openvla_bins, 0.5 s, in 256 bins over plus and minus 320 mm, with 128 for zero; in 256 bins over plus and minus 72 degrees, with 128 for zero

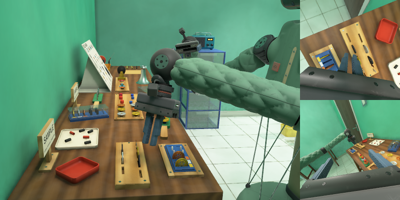R 163 -228 1270, -23 33 -92, -95 10 28, 110. L 0 108 738, -21 98 1, -86 -19 47, 13. Base. Camera 383, 2 -96 -27

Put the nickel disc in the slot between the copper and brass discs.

128 128 128 128 128 128 255 103 133 132 136 79 108 30 128 128 128
